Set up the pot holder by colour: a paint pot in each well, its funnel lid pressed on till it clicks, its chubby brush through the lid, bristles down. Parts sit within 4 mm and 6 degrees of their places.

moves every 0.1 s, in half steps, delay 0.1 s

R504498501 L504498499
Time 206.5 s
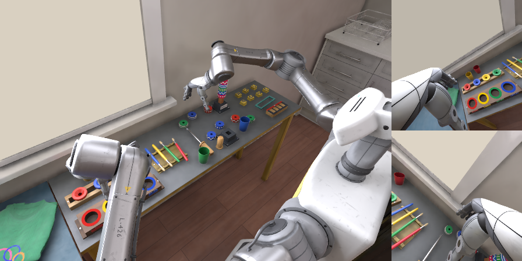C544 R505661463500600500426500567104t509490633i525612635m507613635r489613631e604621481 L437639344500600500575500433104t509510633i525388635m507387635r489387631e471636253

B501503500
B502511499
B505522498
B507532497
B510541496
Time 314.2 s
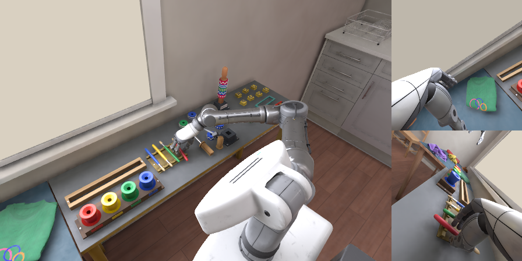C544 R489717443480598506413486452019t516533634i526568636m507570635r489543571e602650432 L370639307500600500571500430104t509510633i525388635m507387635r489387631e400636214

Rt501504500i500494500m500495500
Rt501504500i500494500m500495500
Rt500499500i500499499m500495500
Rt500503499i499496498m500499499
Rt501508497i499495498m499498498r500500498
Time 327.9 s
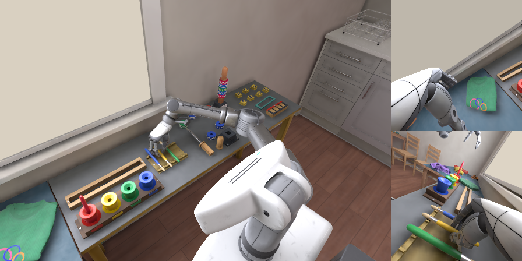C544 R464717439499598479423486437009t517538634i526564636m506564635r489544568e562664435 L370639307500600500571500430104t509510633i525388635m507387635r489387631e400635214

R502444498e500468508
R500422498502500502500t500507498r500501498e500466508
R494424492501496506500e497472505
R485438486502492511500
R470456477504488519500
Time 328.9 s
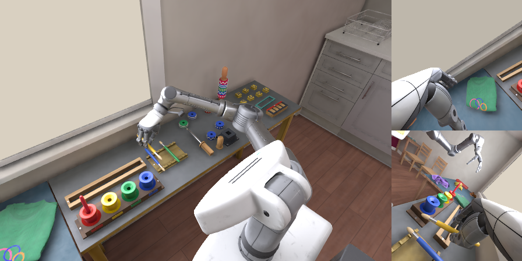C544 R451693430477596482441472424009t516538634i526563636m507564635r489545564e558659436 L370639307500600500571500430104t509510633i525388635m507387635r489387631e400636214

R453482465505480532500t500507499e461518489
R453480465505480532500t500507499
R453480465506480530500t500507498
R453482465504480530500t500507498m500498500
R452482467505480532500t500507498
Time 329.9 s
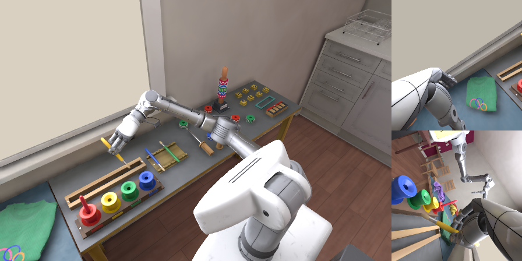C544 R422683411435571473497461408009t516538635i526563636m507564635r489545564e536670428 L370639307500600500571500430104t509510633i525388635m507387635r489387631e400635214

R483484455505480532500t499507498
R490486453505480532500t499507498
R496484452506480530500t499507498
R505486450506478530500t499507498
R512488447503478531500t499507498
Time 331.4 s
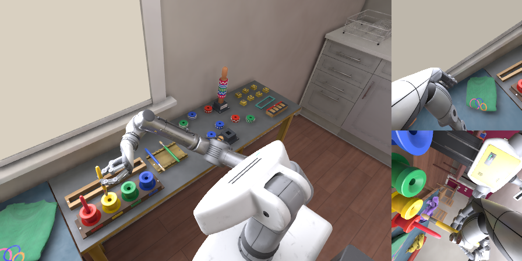C544 R426674370423516438563500422009t516538635i526563636m507564635r489545564e530689414 L370639306500600500571500430104t509510633i525388635m507387635r489387631e400635214

R502504500500498500500t498507498
Rt498507498
Rt498507498
Rt498507498
R504504499503500497500t498507498
R504512499503500495500t498507498
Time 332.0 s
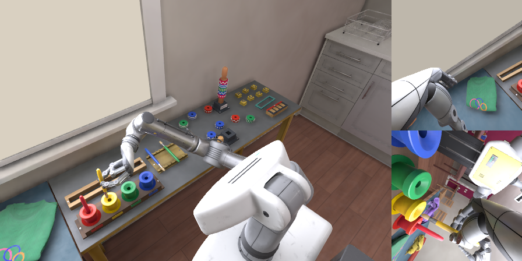C544 R426677370424515437564500423009t516538635i526563636m507564635r489545564e529690414 L370639307500600500571500430104t509510633i525388635m507387635r489387631e400635214

R504522501503500497500t498507498
R502530500t498507498
R502532498t498507498
R504534499t498507498m500498500
R504534501t498507498
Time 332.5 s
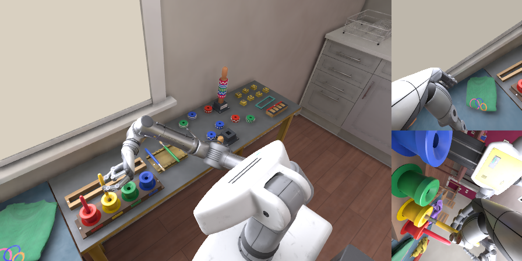C544 R426683370424519437564499423009t516538635i526563636m507564635r489545564e530692413 L370639307500600500571500430104t509510633i525388635m507387635r489387631e400635214

R502532500t498507498
R502534500t498507498m500498499e501506496
R504534501t498507498
R504528501t498507498
R502520498t498507498
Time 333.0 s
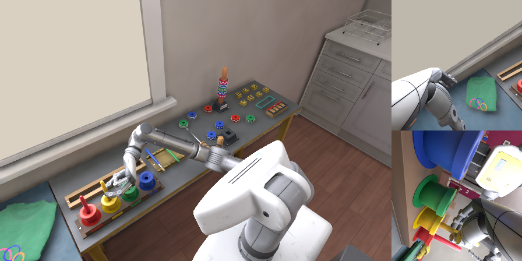C544 R426694370424518437564499423009t516538635i526563636m507564636r489545564e532695411 L370639307500600500571500430104t509510633i525388635m507387635r489387631e400635214

R502512498t498507498
Rt498507498
Rt498507498
R502500500500500498500t498507498
Rt498507498
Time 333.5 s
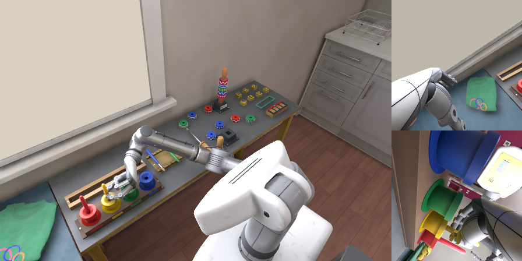C544 R426696370424518437564499423009t516538635i525563636m507564636r489545564e532697410 L370639306500600500571500430104t509510633i525388635m507387635r489387631e400635214

Rt498507498
Rt498505498i500497499
Rt499502500i500499500m500499500
Rt500499500i500501500m500501500
hold
Ri500501500m500501500
Rt500499500i500501500m500502500
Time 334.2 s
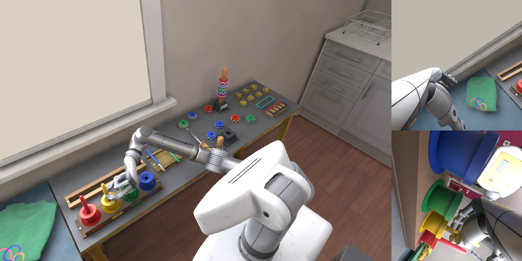C544 R426697370424519437564499423012t516536635i526564636m507565636r489545564e532696410 L370639307500600500571500430104t509510633i525388635m507387635r489387631e400636214

Rt500497500i500503500m500504500
Rt499494500i500506500m500506500r500499502
Rt499493500i500507500m500506500r500499505
Rr500499505
Rt500498500r500500504
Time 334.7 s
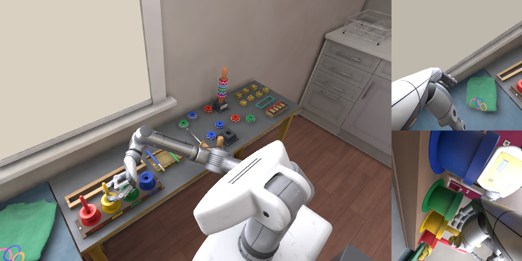C544 R426697370424519437564499423025t515530635i526571636m507572636r489544567e532696410 L370639307500600500571500430104t509510633i525388635m507387635r489387631e400635214

Rr500500503
hold
hold
hold
hold
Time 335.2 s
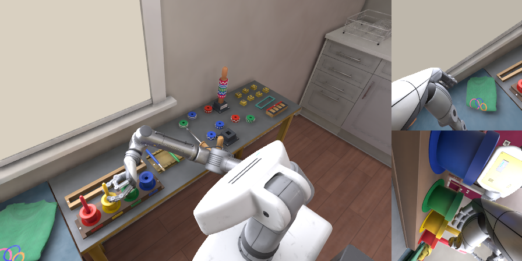C544 R426697370424519437564499423027t515529635i526572636m507573636r489544571e532696410 L370639307500600500571500430104t509510633i525388635m507387635r489387631e400635214

hold
R512494509
R523488517t500497499i500504499m500504499
R534484524
R537484527i500503500m500503500
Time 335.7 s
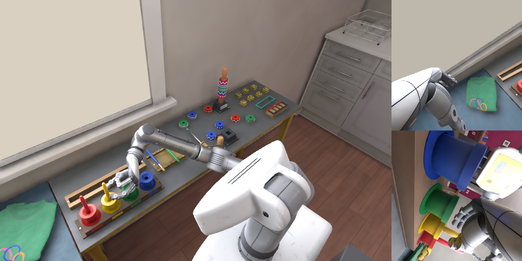C544 R429695372424519438563499423031t515527634i526574635m507575635r489544571e533696411 L370639307500600500571500430104t509510633i525388635m507387635r489387631e400635214

R528484521498502498500
R517486514499506496500t500499500
R518492520499514487500
R528494531498520481500e546492523
R535494537497524477500
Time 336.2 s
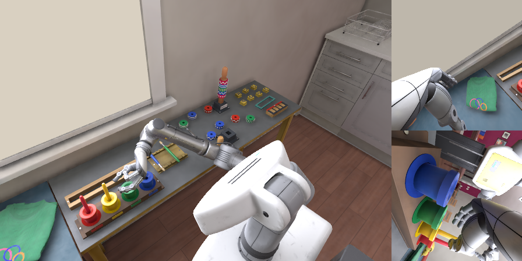C544 R436692380420526445555493417035t514525634i526576636m507576635r489544571e544695416 L370640306501600500571500430104t509510633i525388635m507387635r489387631e400635214

R537494537497526475500
R534496538497526475500
R532494538497526475500
R532496538497526475500
R534496538495526474500e550472524
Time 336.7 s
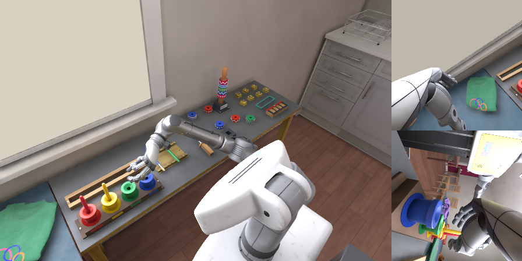C544 R444692390418544463532481407035t514525634i526576636m507576635r489544571e557693421 L370639307500600500571500430104t509510633i525388635m507387635r489387631e400635214

R534494540497526475500
R534494540497526475500
R532494538497526475500
R532496538497526475500
R530496540497526475500
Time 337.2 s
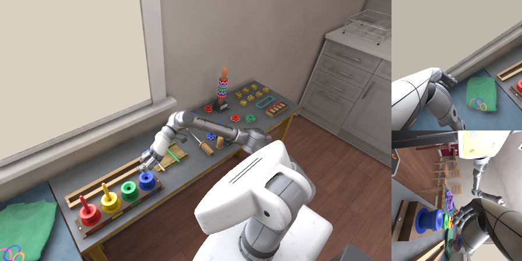C544 R453692402424563482502474403035t514525634i526576636m507576635r489544571e571684427 L370639307500600500571500430104t509510633i525388635m507387635r489387631e400636214

R530496540498526473500
R531494538498526473500
R530494540497528475500
R530496540497528475500
R530496540497526475500
